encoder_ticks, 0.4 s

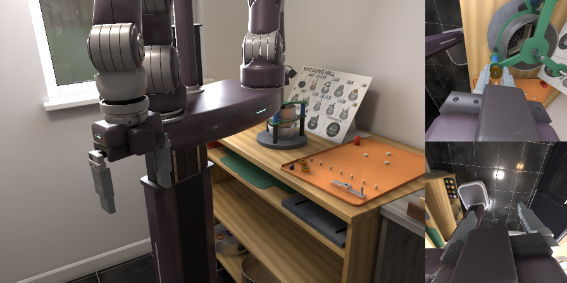R joints 43 -2 33 113 0 36 -43, 272 -389 300, 0 0 -100, 0 -100 0, 94. L joints 120 19 37 103 2 20 38, -108 477 192, 0 2 -100, 35 94 2, 27. Torso joints 873. Base. Camera 727 -634 572, -69 63 -36, 69 73 -5
2541,2030,2421,3336,2048,2454,1555,94,3419,2260,2472,3224,2066,2273,2476,27,873,0,0,2048

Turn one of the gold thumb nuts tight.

2542,2031,2421,3335,2048,2454,1554,94,3414,2256,2476,3225,2051,2274,1953,0,873,0,0,2048
